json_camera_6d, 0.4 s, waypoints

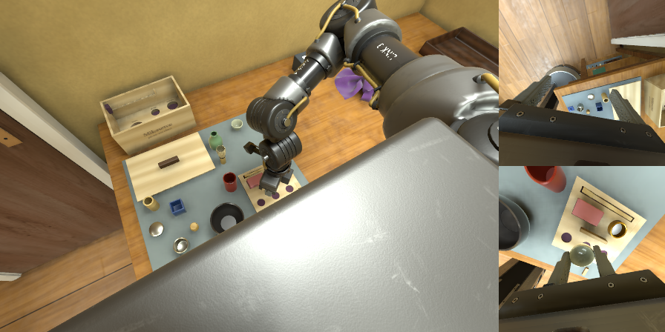R 68 59 694, 0 47 88, 41 -81 43, 42. L -502 141 401, 0 47 88, 5 -88 47, 110. Base. Head -30 62. Camera 738, 0 -47 -88
{"right": {"position": [0.068, 0.059, 0.694], "rotation": [-0.914, -0.359, 0.190, 0.406, -0.805, 0.432], "gripper": 0.042}, "left": {"position": [-0.502, 0.141, 0.401], "rotation": [-0.999, -0.043, 0.025, 0.050, -0.882, 0.468], "gripper": 0.110}, "base": [0.000, 0.000, 0.000], "head": [-0.522, 1.082]}

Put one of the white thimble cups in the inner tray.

{"right": {"position": [0.087, 0.076, 0.721], "rotation": [-0.914, -0.358, 0.190, 0.405, -0.806, 0.431], "gripper": 0.033}, "left": {"position": [-0.502, 0.141, 0.401], "rotation": [-0.999, -0.043, 0.024, 0.050, -0.882, 0.469], "gripper": 0.110}, "base": [0.000, 0.000, 0.000], "head": [-0.522, 1.082]}
